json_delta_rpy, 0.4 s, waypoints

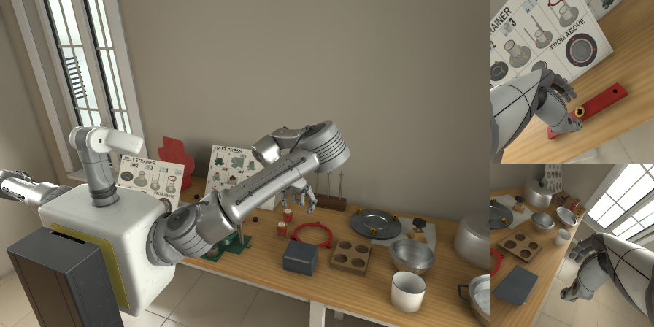R 521 -361 341, 0 0 -100, 1 -100 0, 69, tips 12 8 134, 26 93 135, 7 93 135, -11 44 71. L 522 509 54, 0 0 -100, -100 -1 0, 48, tips 13 -19 134, 26 -83 135, 7 -83 135, -11 -44 71. Base. Camera -455 -686 995, 80 43 -43, 44 -89 -6

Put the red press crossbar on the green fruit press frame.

{"right": {"position": {"x": 0.0, "y": 0.3, "z": 0.1}, "thumb": {"thumb_x": 0.0, "thumb_y": 0.4, "thumb_z": 0.0}, "index": {"index_x": 0.0, "index_y": 0.1, "index_z": 0.0}, "middle": {"middle_x": 0.0, "middle_y": -0.7, "middle_z": 0.0}, "ring": {"ring_x": 0.0, "ring_y": 0.1, "ring_z": -0.3}}, "left": {"position": {"x": 0.7, "y": 1.4, "z": -38.1}, "rotation": {"roll": 0.1, "pitch": -0.2, "yaw": 0.0}, "thumb": {"thumb_x": -0.2, "thumb_y": 0.1, "thumb_z": 0.0}, "index": {"index_x": 0.0, "index_y": -0.1, "index_z": 0.0}, "middle": {"middle_x": 0.0, "middle_y": -0.1, "middle_z": 0.0}, "ring": {"ring_x": 0.0, "ring_y": 0.0, "ring_z": 0.1}}, "base": {"forward": 0.0, "left": 0.2, "turn_left": 0.0}}
